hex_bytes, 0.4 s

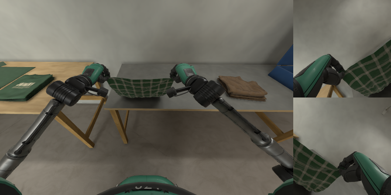R 133 274 411, -10 75 65, -12 -66 74, 0, tips 16 49 121, 24 56 126, 4 53 125, -12 49 122, -28 51 109. L -193 276 413, 10 76 65, -12 65 -75, 0, tips 13 -48 121, 17 -57 125, 4 -55 124, -12 -52 122, -28 -54 109. Base. Head 0 42. Camera 578, 0 71 71, 100 0 0

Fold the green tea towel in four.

8119E75507C28247E4FFF80080080080080080080080080080080080080080080080D61455083B81C81FFFF800800800800800800800800800800800800800800800800800800800800
